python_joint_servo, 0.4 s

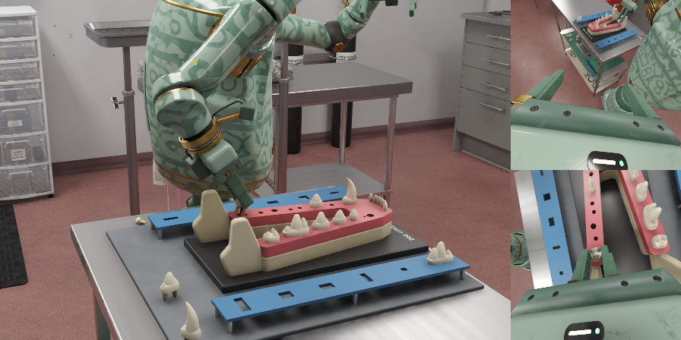R joints -27 136 -96 118 39 91 153, 113 -544 100, 46 24 -85, 44 -90 -1, 21. L joints 77 38 -27 102 -99 118 -77, 434 134 341, -18 -82 -54, -96 26 -8, 110. Torso joints 288. Base. Camera 183 -1660 531, -4 95 -32, 100 4 1
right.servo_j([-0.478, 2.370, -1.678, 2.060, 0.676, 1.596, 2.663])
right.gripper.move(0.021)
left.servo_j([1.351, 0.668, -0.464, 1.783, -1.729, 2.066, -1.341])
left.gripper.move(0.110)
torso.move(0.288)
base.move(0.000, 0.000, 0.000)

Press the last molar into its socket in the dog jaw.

right.servo_j([-0.482, 2.365, -1.681, 2.059, 0.682, 1.586, 2.659])
right.gripper.move(0.000)
left.servo_j([1.353, 0.666, -0.464, 1.785, -1.730, 2.065, -1.338])
